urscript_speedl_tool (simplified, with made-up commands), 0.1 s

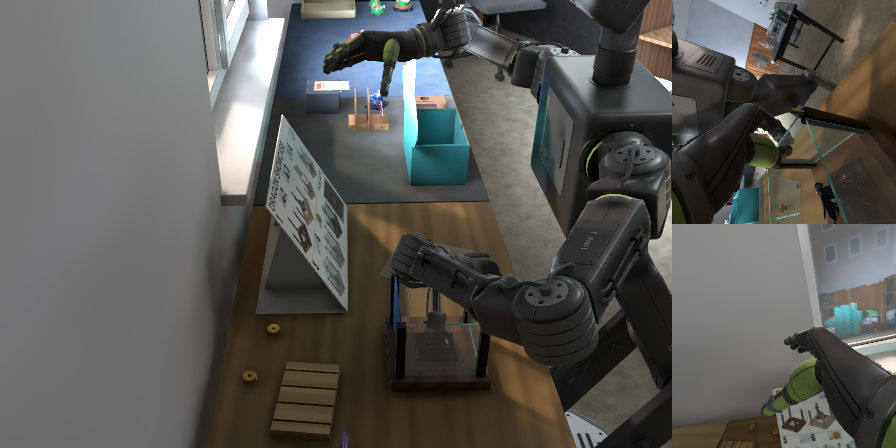R 28 477 1237, -50 47 -72, -86 -35 37, 96, tips 15 -12 123, 21 106 124, 4 106 125, -13 107 122, -28 104 102. L 239 815 993, 13 86 49, -99 15 -1, 0, tips 14 -41 123, 23 -52 125, 7 -53 125, -10 -43 56, -21 -38 54. Camera 1754, -1 54 84, 100 2 0

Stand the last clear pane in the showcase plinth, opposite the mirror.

right: speedl(in_tool([0.000, 0.000, 0.000, 0.00, 0.00, 0.00]), a=5)
right: rq_move(0)
right: set_thumb([0.000, 0.000, 0.000])
right: set_index([0.000, 0.000, 0.000])
right: set_middle([0.000, 0.000, 0.000])
right: set_ring([0.000, 0.000, 0.000])
right: set_little([0.000, 0.000, 0.000])
left: speedl(in_tool([0.000, 0.001, 0.004, 0.00, 0.00, 0.00]), a=5)
left: rq_move(255)
left: set_thumb([0.000, 0.000, 0.000])
left: set_index([0.000, 0.000, 0.000])
left: set_middle([0.000, 0.000, 0.000])
left: set_ring([0.000, 0.000, 0.000])
left: set_little([0.000, 0.000, 0.000])
